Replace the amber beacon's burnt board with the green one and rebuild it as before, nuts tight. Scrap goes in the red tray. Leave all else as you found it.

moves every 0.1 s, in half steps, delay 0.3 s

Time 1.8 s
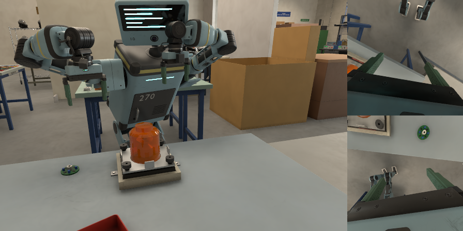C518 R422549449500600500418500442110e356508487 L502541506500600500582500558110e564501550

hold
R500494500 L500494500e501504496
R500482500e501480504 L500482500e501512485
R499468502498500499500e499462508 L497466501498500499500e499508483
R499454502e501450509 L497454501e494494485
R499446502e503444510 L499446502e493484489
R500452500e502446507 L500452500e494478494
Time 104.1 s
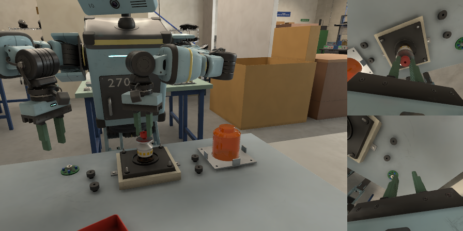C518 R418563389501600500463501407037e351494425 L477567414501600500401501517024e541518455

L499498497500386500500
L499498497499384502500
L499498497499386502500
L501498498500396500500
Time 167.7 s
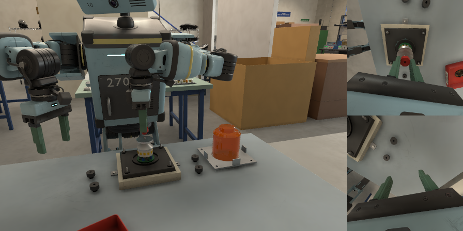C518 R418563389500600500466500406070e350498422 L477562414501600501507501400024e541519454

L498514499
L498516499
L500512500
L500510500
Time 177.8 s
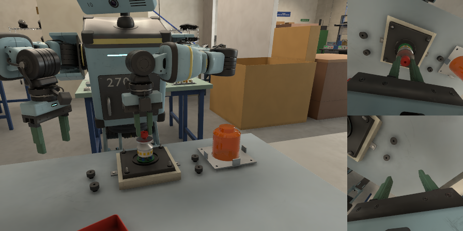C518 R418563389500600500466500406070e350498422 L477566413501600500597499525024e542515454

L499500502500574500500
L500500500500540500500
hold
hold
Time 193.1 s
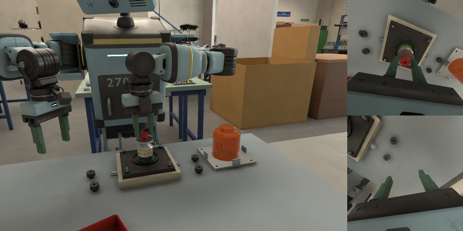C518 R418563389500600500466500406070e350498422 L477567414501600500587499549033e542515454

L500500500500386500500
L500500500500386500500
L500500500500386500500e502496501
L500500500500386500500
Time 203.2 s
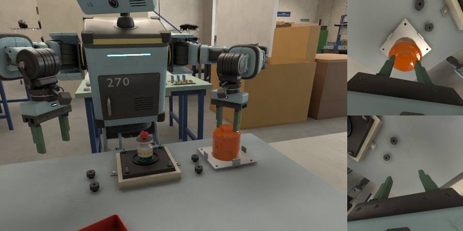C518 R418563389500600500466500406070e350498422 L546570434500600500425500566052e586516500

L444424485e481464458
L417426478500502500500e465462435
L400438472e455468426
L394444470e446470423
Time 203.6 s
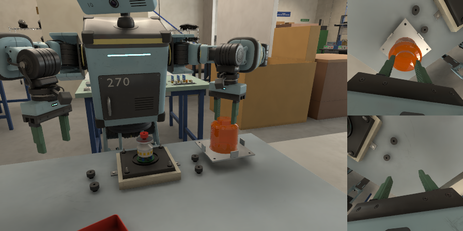C518 R418563389500600500466500406070e350498422 L542561433500600500425500566052e585513497

L395448473e439468424
L395446473
L393446472500502500500
L393446472
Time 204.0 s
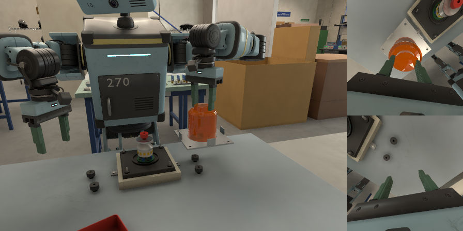C518 R418563389500600500466500406070e350498422 L521548427500600501426500567052e576506482

L394446470
L395448473
L399454474e411446464
L420486479498502499500e431454479
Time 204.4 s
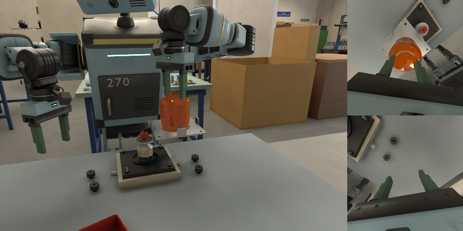C518 R418563389500600500466500406070e350498422 L498536420500600501426499568052e560499467

L444518483
L473554491
L494576498
L502582501
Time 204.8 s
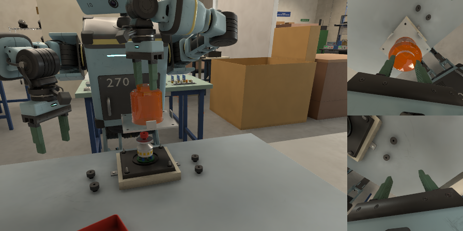C518 R418563389500600500466500406070e350498422 L479530415501600500427500568052e542489458

L501578503
L499560502
L500540500
L502520501
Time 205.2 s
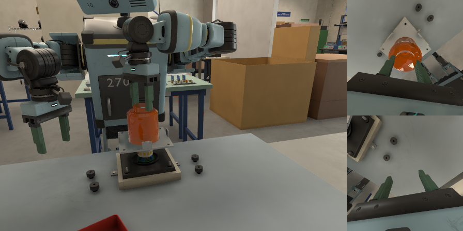C518 R418563389500600500466500406070e350498422 L477547414500600500427500568052e540496455

hold
L499498502
hold
hold
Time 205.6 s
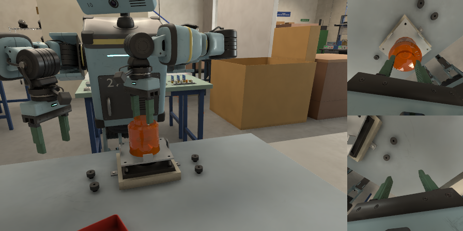C518 R418563389500600500466500406070e350498422 L477555414501600500427500568052e541501455

hold
L500504500500498500500
L500512500
L500516500
L500514500
L502514501500498500500
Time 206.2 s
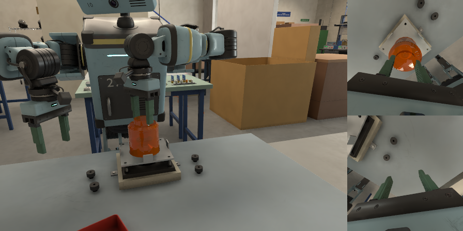C518 R418563389500600500466500406070e350498422 L477556414501600500426500568052e541502455

L502512501
L500508500
hold
hold
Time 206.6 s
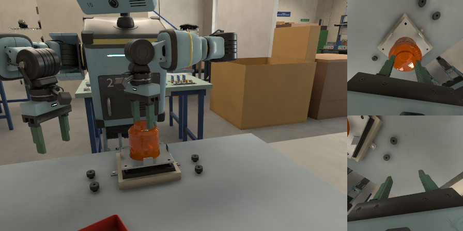C518 R418563389500600500466500406070e350498422 L477559414501600500426501567052e541504455

L500498500
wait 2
L500488500
L500476500
L500472500
L500474500
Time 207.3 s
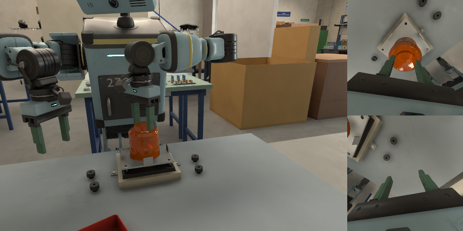C518 R418563389500600500466500406070e350498422 L477560414501600500426500567052e541504455

L500482500
hold
hold
hold
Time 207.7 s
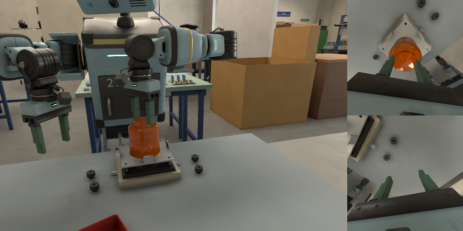C518 R418563389500600500466500406070e350498422 L477555414501600500426500567052e541502455

hold
L500504500500502500500
L500510500
L500514500
L500512500
L500510500
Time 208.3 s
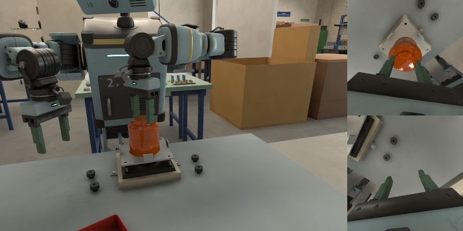C518 R418563389500600500466500406070e350498422 L477555414501600500426500567052e541502455

L500508500
L500508500
L500508500
L500506500
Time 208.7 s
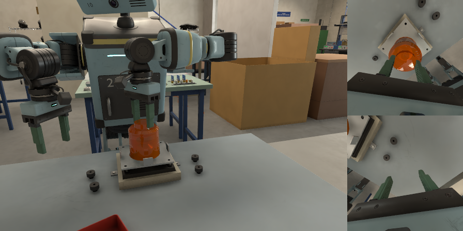C518 R418563389500600500466500406070e350498422 L477558414500600500426500568052e541504455

hold
hold
hold
L499500502
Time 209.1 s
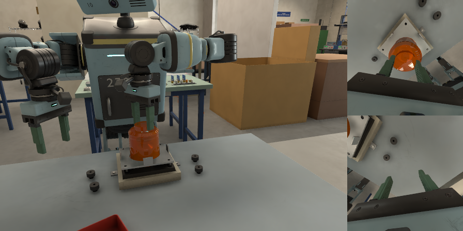C518 R418563389500600500466500406070e350498422 L477560414501600500426500568052e541505454

L499502502
hold
L500500500
hold
hold
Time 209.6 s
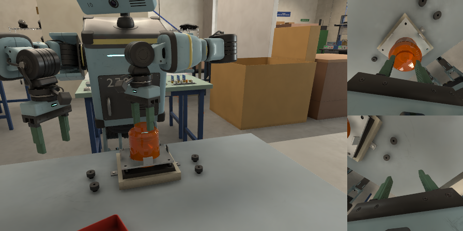C518 R418563389500600500466500406070e350498422 L477560414501600500426501568052e541505454

R502502501500500500466 L500502500500500500525
R505506504
R510512508500498500500
R513516511 L502496501
R518522515500498500500 L502478501
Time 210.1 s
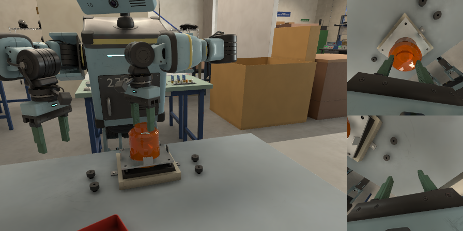C518 R419564389500600500466500406059e350498422 L477561414501600500426500568065e541505454

R523528518500496500500 L502458501
R529534520500496500500 L507440498
R530536523500496500500e525506487 L520436496500502500460
R532536524500494500500 L547476493500506500460
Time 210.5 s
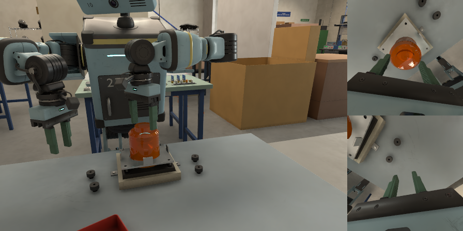C518 R422568392499600500467500405036e352499421 L477557414500600500426500568077e542504455

R530536523 L572526488500508500460
R529536520501496498500 L589560488502510501500
R526530517 L596572484499510502500e563534532
R520524517500496500500 L598580485500510500500
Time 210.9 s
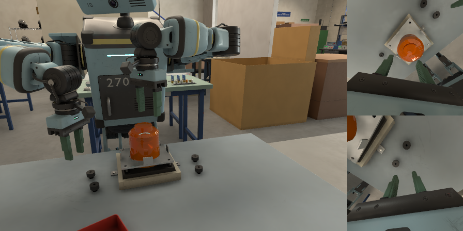C518 R428576397499600500471500404036e357501419 L484550413500600500428500570055e545499457

R516520514 L597580487500510500500
R512512508 L591580487500510500500
R507508504 L585582486500508500500
L554570491
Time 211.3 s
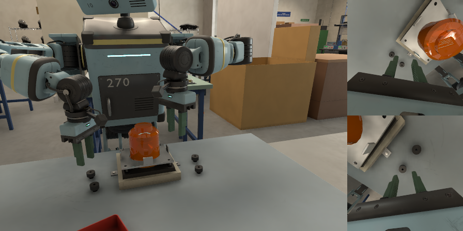C518 R433582401499600500473500404036e361504417 L505566410500600501434500575036e557507463

R500502500 L522552497498502499500
L503526499498502499500
L500508500
hold
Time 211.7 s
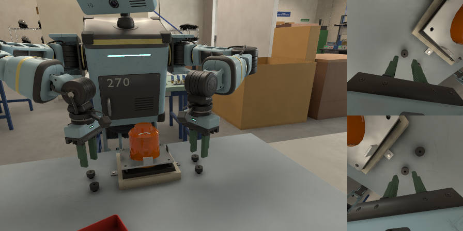C518 R435583402499600500473500404036e363505416 L520582408500600501437499578036e565516469

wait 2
R500510500 L500510500
R499522502 L501522498
R499534502 L498534499
R500538500e505514497 L498538499
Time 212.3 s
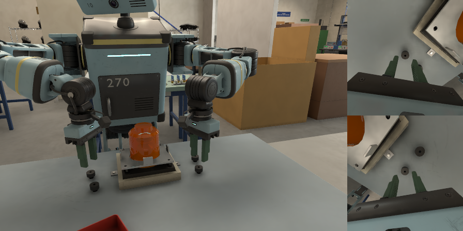C518 R435583402499600500473500404036e363505416 L520584408500600500438500578036e565518469

R500534500e507510498 L500534500
R501522498 L500524500
R500512500 L500512500
hold
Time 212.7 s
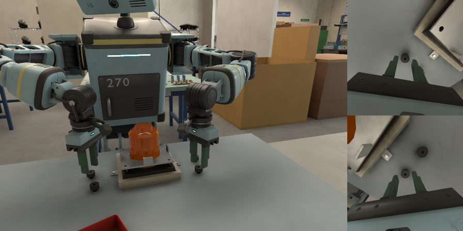C518 R434589402499600500473500404036e364509416 L520589408500600500438500578036e564521469

R500500500 L500500500
R500500500500498500464 L500500500500500500464
hold
R500500500500500500500
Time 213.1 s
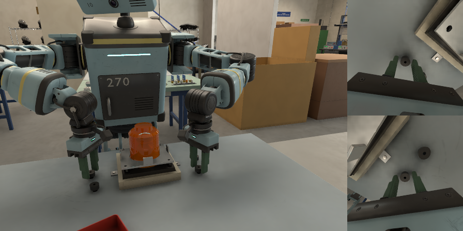C518 R435593402499600500473500404036e365510415 L520594408500600500438500578036e563522469

hold
hold
hold
R500488500500474500500 L500492500500480500500
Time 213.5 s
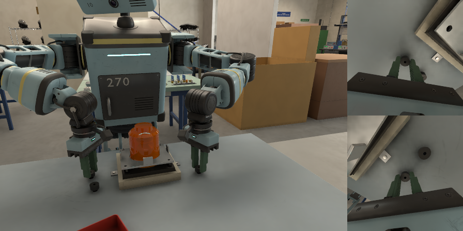C518 R434593402499600500474500403024e365510415 L520594408500600500438500578025e563522469

R500476500500446500500 L500482500500456500500
R502464501500420500500 L500470500500432500500
R503460505500402500500e495476503 L498466499500416500500
R509462510500396500500e502474501 L494464498500410500500e499480496
R516468516500394500500e509480499 L490466499502408501500
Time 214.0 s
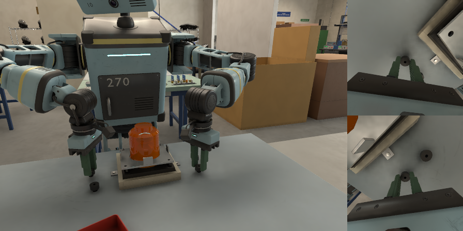C518 R435591402500600500493500400024e364509416 L520592408500600500426500568025e564522469

R524474523500394500500e516488497 L482472496502408501500
R528480529500394500500e518492496 L473476493500408500500
R531484534500394500500e525492494 L467478493500408500500
R533484534500394500500e525492494 L464482494500408500500
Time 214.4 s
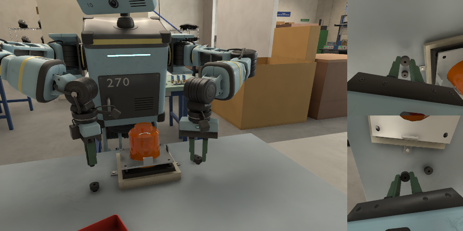C518 R437583404500600500563500423024e364504416 L519584408500600500400500509025e564518469

R533482534500394500500e527492494 L465482492500408500500
R531480532500394500500e525492496 L463480492500408500500
R533484532500394500500e529494495 L462482493502406501500
R533484534500394500500e531494496 L463482492502408501500
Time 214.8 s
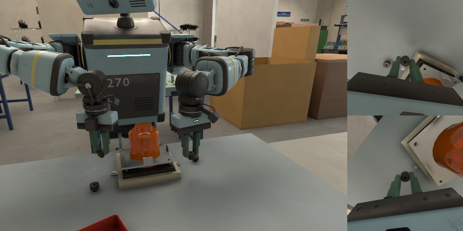C518 R443579411500600500600500491024e369503415 L512580406500600500417500444025e560517465

R533484534500392500500e531494496 L463480492500406500500
R531482532500396500500e528492497 L465482492500410500500
R526486528502412501500e524494498 L470486494500426500500
R520488522503434499500 L479488495500446500500
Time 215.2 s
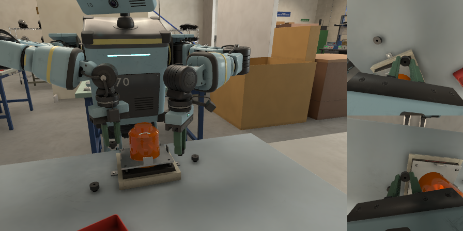C518 R450575418499600499576501565024e376501414 L504576404500600500472500404025e555515461

R511496512501464498500 L488494498500470500500
R503500503500488500500
hold
hold
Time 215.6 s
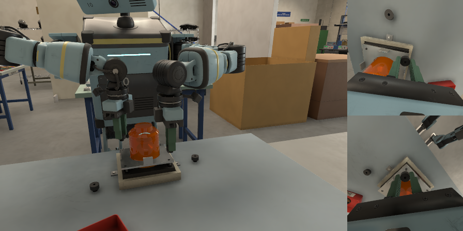C518 R456572424500600500521500598024e381500413 L497572403500600500527500404025e550513458

hold
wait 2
R498514499 L500516500
R497530501 L501532503
R497536501 L501538503
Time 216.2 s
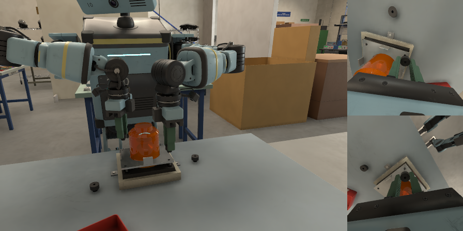C518 R456572425500600500516500599024e382500413 L497572403500600500531500405025e550513458

R500532500 L500532500
R500524500 L500524500
R500516500 L500518500
R500510500
